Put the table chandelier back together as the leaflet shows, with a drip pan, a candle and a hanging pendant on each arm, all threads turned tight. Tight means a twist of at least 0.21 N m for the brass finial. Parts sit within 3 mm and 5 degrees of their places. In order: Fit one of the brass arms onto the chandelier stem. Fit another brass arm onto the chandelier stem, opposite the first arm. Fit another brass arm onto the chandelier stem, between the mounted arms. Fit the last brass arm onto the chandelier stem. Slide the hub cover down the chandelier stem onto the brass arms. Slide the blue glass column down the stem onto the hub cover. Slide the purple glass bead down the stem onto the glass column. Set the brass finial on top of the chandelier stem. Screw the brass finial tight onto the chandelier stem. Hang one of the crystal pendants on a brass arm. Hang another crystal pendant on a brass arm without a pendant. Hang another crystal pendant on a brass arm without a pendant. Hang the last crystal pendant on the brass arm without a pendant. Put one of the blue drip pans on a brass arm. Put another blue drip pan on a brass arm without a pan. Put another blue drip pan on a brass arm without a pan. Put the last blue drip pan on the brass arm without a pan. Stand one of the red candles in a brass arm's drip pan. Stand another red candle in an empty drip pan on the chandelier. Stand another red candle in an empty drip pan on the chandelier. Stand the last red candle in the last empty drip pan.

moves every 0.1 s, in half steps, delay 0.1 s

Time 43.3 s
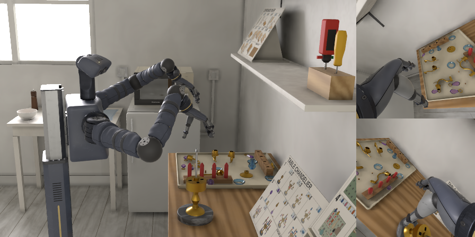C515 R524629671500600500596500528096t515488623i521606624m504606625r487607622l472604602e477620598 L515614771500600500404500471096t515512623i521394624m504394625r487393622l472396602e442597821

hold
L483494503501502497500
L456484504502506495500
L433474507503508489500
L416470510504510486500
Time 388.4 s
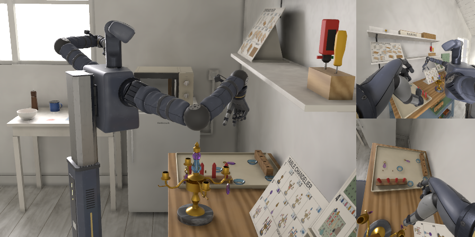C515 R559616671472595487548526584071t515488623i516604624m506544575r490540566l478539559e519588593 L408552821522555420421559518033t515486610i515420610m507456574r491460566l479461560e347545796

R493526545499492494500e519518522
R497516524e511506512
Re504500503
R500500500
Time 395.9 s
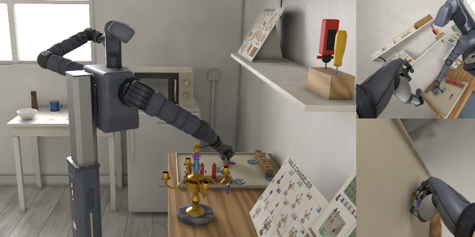C515 R574701769547587485531500595002t517534606i519558607m506543573r490540565l479539558e527626682 L418551803556577468433564538033t515486610i515420610m507456574r491460566l479461560e330561776

Ri500498500m500500497r500500497l500501498
Rt500502499m500500497
Rt500503499i500497499m500500497r500501498l500501498
Rr500501498
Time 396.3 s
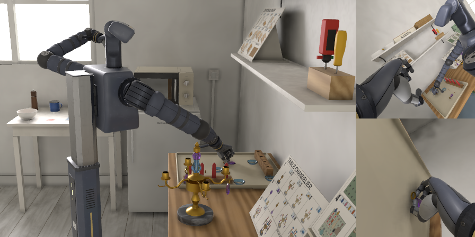C515 R574701769547587485531500595001t518534606i519557607m506544569r490540561l478540555e527626682 L418551803556577468433564538033t515486610i515420610m507456574r491460566l479461560e330561776

Rm500501498
R500500500
R500488500
R502468499
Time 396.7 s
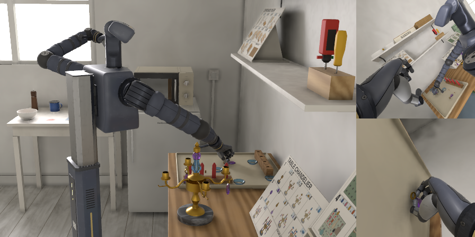C515 R574701769547587485531500595001t517534606i519557607m506544567r490541560l478540554e527626682 L418551803556577468433564538033t515486610i515420610m507456574r491460566l479461560e330561776

R503438501t500502499i500498499
R501410497m500499501
R498392485499504503500r500500501e539450463
R493388467501508506500e541446450
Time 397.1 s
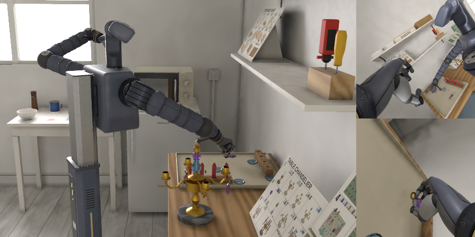C515 R574688769548587485531499595001t517534606i519557607m506544567r490541560l478540554e532621677 L418551803556577468433564538033t515486610i515420610m507456574r491460566l479461560e330561776

R488400441501510511500
R482420414502514515500
R481440396503518517500t500503499
R478458386503520517500i500497499r500500499
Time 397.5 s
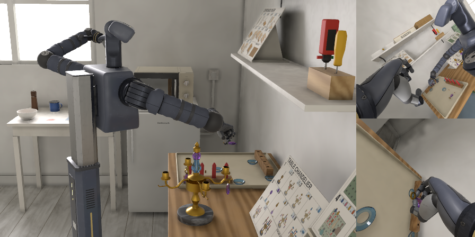C515 R571667756540590483538500593001t517534606i519557607m506543567r490541560l478540554e540611662 L418551803556577468433564538033t515486610i515420610m507456574r491460566l479461560e330561776

R475470381503520519500m500501499e502478389
R474472379506522519500
R476472378506522519500l501500499
R476474378506520519500
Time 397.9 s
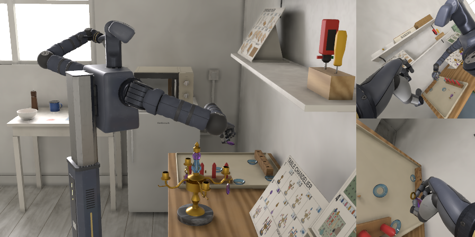C515 R565659731526595482551502586001t517534607i518557608m506544567r490541560l478540554e540607638 L418551803556577468433564538033t515486610i515420610m507456574r491460566l479461560e330561776

R474474379505520518500
R474472379507522517500
R477472380508522518500
R476474378508520518500
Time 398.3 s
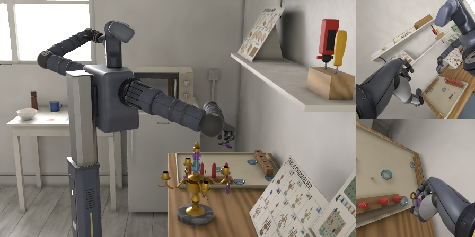C515 R559653704511598485563505577001t517534607i518557608m506544566r490541559l479540553e532600612 L418551803556577468433564538033t515486610i515420610m507456574r491460566l479461560e330561776

R474472379510520517500
R474472379511522517500
R476472378511522517500
R473472378510520515500
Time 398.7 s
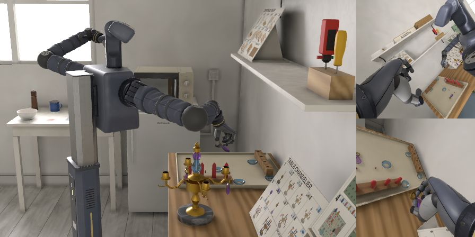C515 R552646675495600493575508566001t517534607i519557608m506544566r490541559l479540553e508581584 L418551803556577468433564538033t515486610i515420610m507456574r491460566l479461560e330561776

R474472379512520514500e370426439
R474474379513520516500e371438457
R476472378512520514500e375446473
R476472378514520513500e382456485
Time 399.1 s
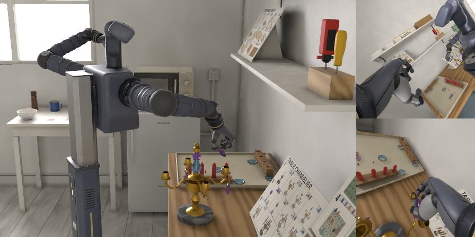C515 R547641652486599503582510556001t517534607i519556608m506544566r490541559l479540553e486570575 L418551803556577468433564538033t515486610i515420610m507456574r491460566l479461560e330561776

R474474379514520513500r499501499e388476491
R474474379514520513500e397498495
R473474380516520512500
R473474380515520510500
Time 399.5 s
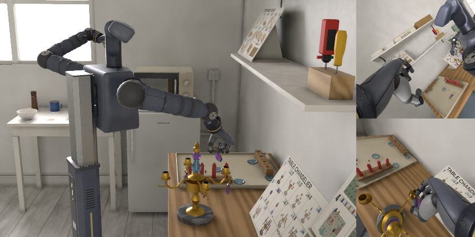C515 R541635625479596516589512543001t517534607i519556608m506544566r490542559l479541553e461564573 L418551803556577468433564538033t515486610i515420610m507456574r491460566l479461560e330561776

R473476382515518510500
R475482386515518510500
R478498398514516508500
R480520410511514508500
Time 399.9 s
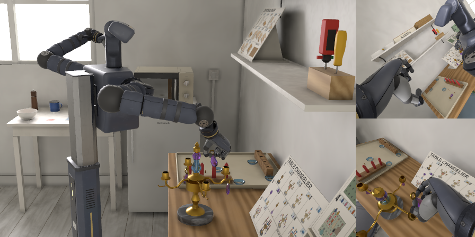C515 R535629600476592531594514531001t517534607i519556608m506544566r490542559l479541553e447568574 L418551803556577468433564538033t515486610i515420610m507456574r491460566l479461560e330561776

R485540431507510505500
R489554456506508503500r500500501l500500501
R495558475
R499556489
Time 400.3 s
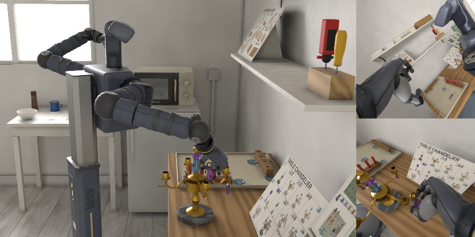C515 R531637585476588541596516524001t517534607i519556608m506544566r490542559l479541553e445574573 L418551803556577468433564538033t515486610i515420610m507456574r491460566l479461560e330561776

R500554496
R499554498m500500501
R500554500
R500552500
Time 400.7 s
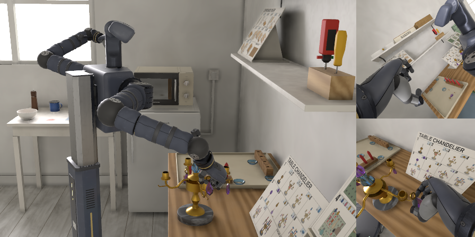C515 R531651583475588541596516524001t517534607i519556608m507544567r490542560l478541554e448581573 L418551803556577468433564538033t515486610i515420610m507456574r491460566l479461560e330561776

R500552500
R500552500
R500548500
R500540500
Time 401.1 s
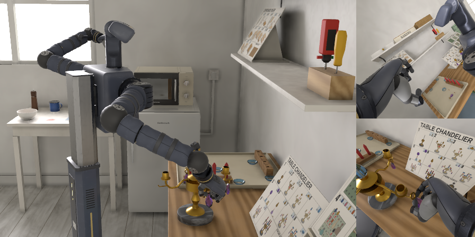C515 R531661583475588541596516524001t517534607i519556608m507544567r490542560l478541554e449585572 L418551803556577468433564538033t515486610i515420610m507456574r491460566l479461560e330561776

R500526500
R500510500
hold
hold
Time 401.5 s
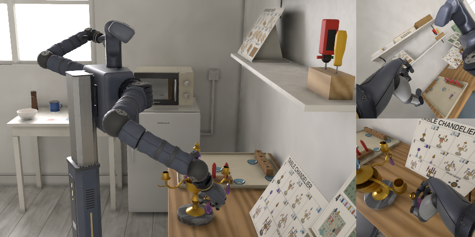C515 R531667583475588541596516524001t517534607i519556608m507544567r490542560l478541554e451588572 L418551803556577468433564538033t515486610i515420610m507456574r491460566l479461560e330561776

hold
R501504506
R501506511
R501508513
R499510514
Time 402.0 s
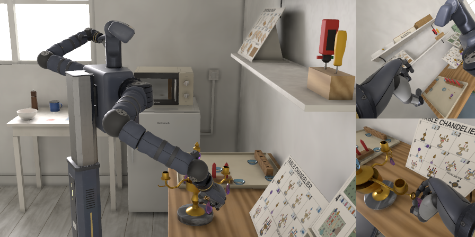C515 R531668584475588541596516524001t517534607i519556608m507544567r490542560l478541554e451588572 L418551803556577468433564538033t515486610i515420610m507456574r491460566l479461560e330561776

R497510515502500503500
R496510514506500506500
R496508514508498510500
R496506514506498510500
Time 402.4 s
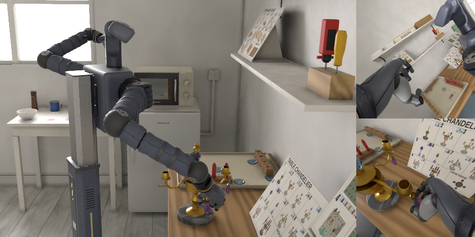C515 R530670587473587542595518524001t517534607i519556608m507544567r490542560l478541554e452588572 L418551803556577468433564538033t515486610i515420610m507456574r491460566l479461560e330561776

hold
R499500503501500502500
hold
hold
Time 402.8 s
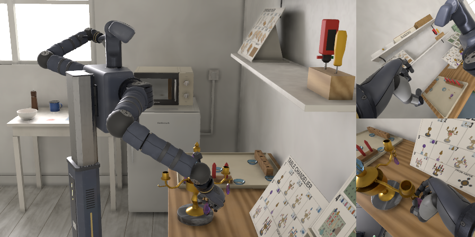C515 R530671589469584544594522525001t517534607i519556608m507544567r490542560l478541554e454588572 L418551803556577468433564538033t515486610i515420610m507456574r491460566l479461560e330561776

R501500502500494500500
R503500501502490499500
R503500501500490500500
R500500500500492500500
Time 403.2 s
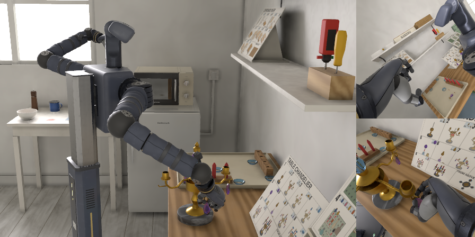C515 R530671589467584543593521530001t517534607i519556608m507544567r490542560l478541554e456589572 L418551803556577468433564538033t515486610i515420610m507456574r491460566l479461560e330561776

hold
R500500500500498500500t500502499i500498499
Rt500501500i500499500
Rt500499500i500501500
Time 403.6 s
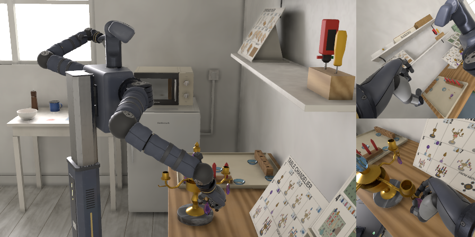C515 R530671589466584542592521533001t517534607i519556608m507544567r490542560l478541554e456589572 L418551803556577468433564538033t515486610i515420610m507456574r491460566l479461560e330561776

Rt500497500i500502500
Rt500496500i500504500
Rt500495500i499505500
Rt500495501i499508500m500499503r500500502l500500502
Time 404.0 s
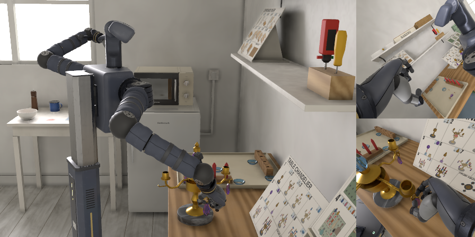C515 R530671589465584542592521533006t517531607i518559608m507544567r490542560l478541554e457589572 L418551803556577468433564538033t515486610i515420610m507456574r491460566l479461560e330561776

Rt500497500m500499505r500499504
Rm500499505r500499505l500500503
Rt500500499m500500504r500499503
Rr500500502
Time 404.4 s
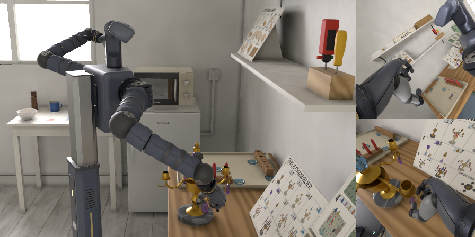C515 R530671589465584542592521533013t517527607i517566608m507543572r490541563l478540556e457589572 L418551803556577468433564538033t515486610i515420610m507456574r491460566l479461560e330561776

Rl500500501
Rr500500501
hold
Rl501499501
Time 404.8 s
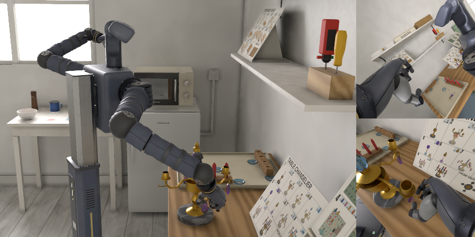C515 R530671589466584542592521533013t517527606i517567608m506543574r490541565l478540558e457589572 L418551803556577468433564538033t515486610i515420610m507456574r491460566l479461560e330561776

hold
hold
R498500501500504500500l500499501
R499502503500510500500
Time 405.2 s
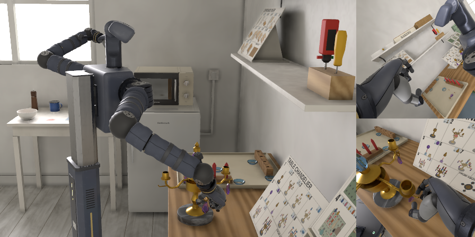C515 R530671589466584542592521533013t517527606i517567608m506543574r490540566l479540559e457589572 L418551803556577468433564538033t515486610i515420610m507456574r491460566l479461560e330561776

R499502503500516500500
R497502504500518500500
R497502504500520500500
R498502505500520500500
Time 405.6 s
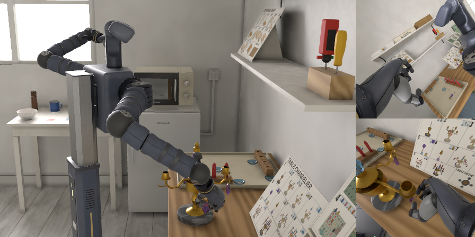C515 R530671590470584545595521523013t517527606i517567608m506543574r490540566l478539560e454588572 L418551803556577468433564538033t515486610i515420610m507456574r491460566l479461560e330561776

R498502505500520500500
R497504504500520500500
R497504504500520500500
R498502505500520500500
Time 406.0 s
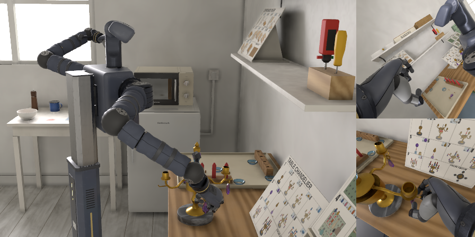C515 R529672591477584550597521508013t517527606i517567608m506543574r490540566l478539560e450587572 L418551803556577468433564538033t515486610i515420610m507456574r491460566l479461560e330561776

R498502505500520500500
R497502504500520500500
R497502504500520500500
R498502505500518500500
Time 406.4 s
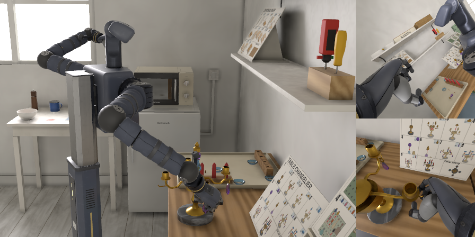C515 R529673592485584553597522493013t517527606i517567608m506543574r490540566l478539560e447584573 L418551803556577468433564538033t515486610i515420610m507456574r491460566l479461560e330561776

R498502505500518500500
R497502504500520500500
R497502504500516500500
R499502503499512498500
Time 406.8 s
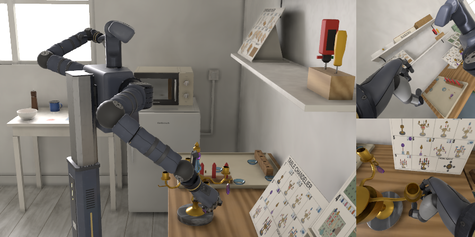C515 R529673593493584554595522479013t517527606i517567608m507543574r490540566l478539560e446580573 L418551803556577468433564538033t515486610i515420610m507456574r491460566l479461560e330561776

R499502503499508498500
R499500503500504500500
R500500500
Rt500502500i500498500
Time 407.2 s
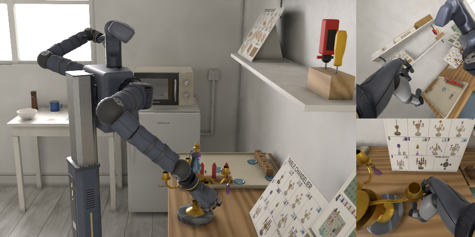C515 R529673594497584554594521472013t517527606i517567608m507543574r490540566l478539560e446578573 L418551803556577468433564538033t515486610i515420610m507456574r491460566l479461560e330561776

Rt500505500i500495500
hold
Ri501495500
Ri501495500
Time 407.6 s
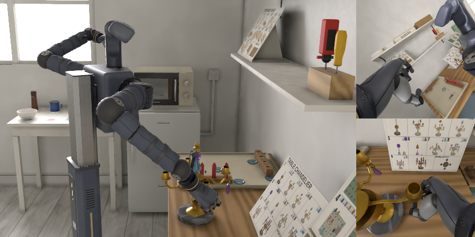C515 R529673594497584554594521472007t517531606i518563608m507543574r490540566l478539560e446578573 L418551803556577468433564538033t515486610i515420610m507456574r491460566l479461560e330561776

Rt501501500i501495500
Rt500502500i500495500
Ri500494500
Rt500501499i500498499
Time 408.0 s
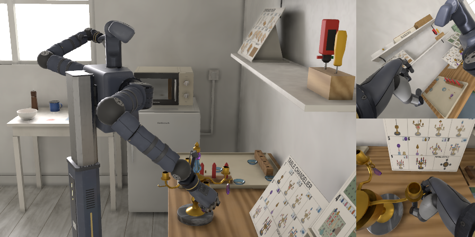C515 R529673594497584554594521472003t518532607i519558609m507543574r490540566l478539560e446578573 L418551803556577468433564538033t515486610i515420610m507456574r491460566l479461560e330561776

Rt501503498i501497497m500500498r500500498l501501498
Rm500500497r500500497
Rt500505498i501495498m500500497l501501497
Rt499504498m500500497r500500497
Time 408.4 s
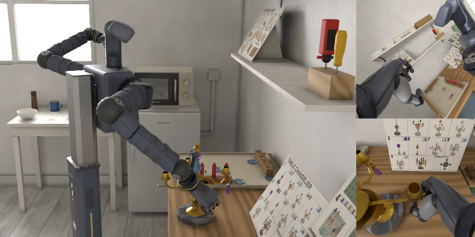C515 R529673594497584554594521472002t518533607i519557608m507544572r490540564l479539558e446578573 L418551803556577468433564538033t515486610i515420610m507456574r491460566l479461560e330561776

Rm500500497r500500497l500500498
hold
Rt500504498m500500497r500501498l500500498
R503500496
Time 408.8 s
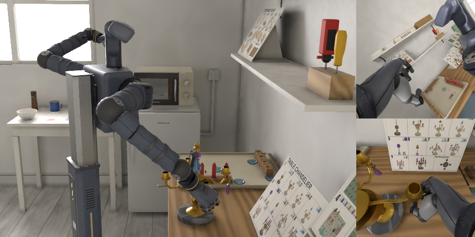C515 R529673594497584554594521472002t518533607i519557608m507544569r490540561l479540556e446578573 L418551803556577468433564538033t515486610i515420610m507456574r491460566l479461560e330561776

R505498493
R505496493
Ri500496498r500501499l500501499
Rt500501499i500498499r500500499
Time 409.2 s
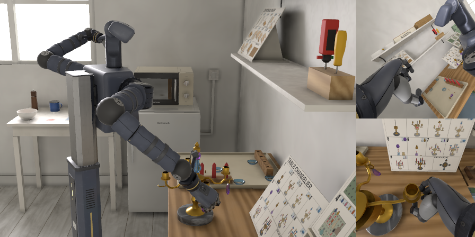C515 R530673593497584554594521472002t518533607i519557609m507544567r490541560l479540554e446578573 L418551803556577468433564538033t515486610i515420610m507456574r491460566l479461560e330561776

Rt500499500i500501500r500499500l500500501
Rt500498500i500502500r500499501l500499501
Rt500496501i500504500r500500501
Rt500494501i499507500m500500501
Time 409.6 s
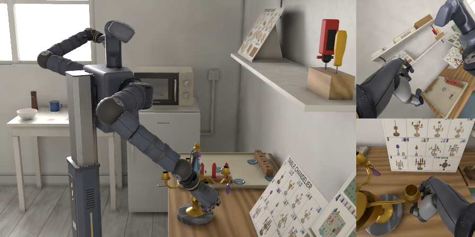C515 R530673593497584554594521472003t517532607i518557609m507544566r490541560l478540555e446578573 L418551803556577468433564538033t515486610i515420610m507456574r491460566l479461560e330561776

Ri499509499m500500504r500500502l501500502
Rt500498499i499506499m500500506r500499504l500500503
Rr500499505
Rm500500504r500499503l500500502
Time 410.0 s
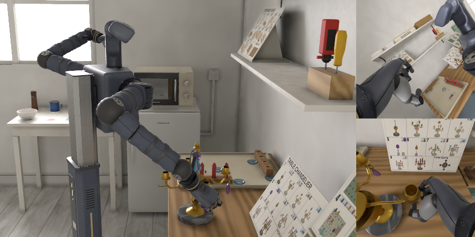C515 R530673593497584554594521472013t517527608i518566608m507543570r490541562l478540556e446578573 L418551803556577468433564538033t515486610i515420610m507456574r491460566l479461560e330561776

Rr500500502
Rl501500501
hold
Rl500500501
hold
Rl500499501
R498502501
R496504500t500502500i500498500
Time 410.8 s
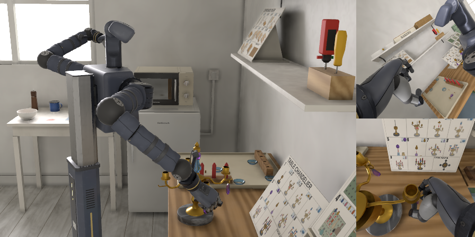C515 R530673593497584554594521472013t517527607i517566608m507543574r490540566l478539559e446578573 L418551803556577468433564538033t515486610i515420610m507456574r491460566l479461560e330561776

R496504500t500505500i501495500
hold
Ri501495500
Rt500502500i500495500
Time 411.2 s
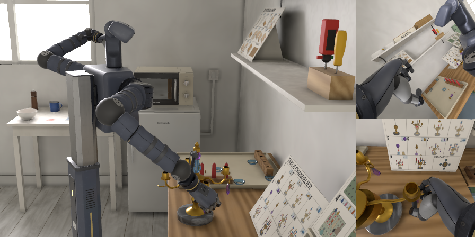C515 R529673593497584554594521472006t517531607i518562608m507543574r490540566l478539560e446578573 L418551803556577468433564538033t515486610i515420610m507456574r491460566l479461560e330561776

Ri500495500
Rt500502500i500495500
Rt500503500i501495500
Rt500500499i500499499
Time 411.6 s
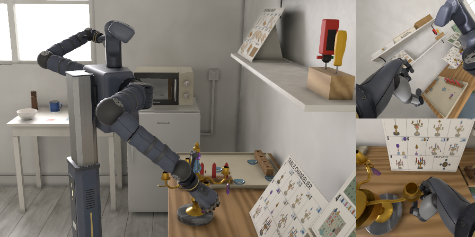C515 R529673593497584554594521472003t517533607i518557608m507543574r490540566l478539560e446578573 L418551803556577468433564538033t515486610i515420610m507456574r491460566l479461560e330561776

Rt501502498i501497498m500500498r500501498l501501498
Rm500500497r500500497
Rt500504498i500496498m500500497l501500497
Ri500496498m500500497r500500497l500500498
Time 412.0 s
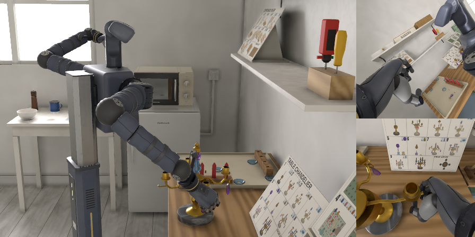C515 R529673593497584554594521472002t518533607i519557608m507543572r490540564l479540558e446578573 L418551803556577468433564538033t515486610i515420610m507456574r491460566l479461560e330561776

Rm500500497r500500497l500500498
Rm500500497l500500498
hold
R502500499500504500500m500501498r499501498l500501498
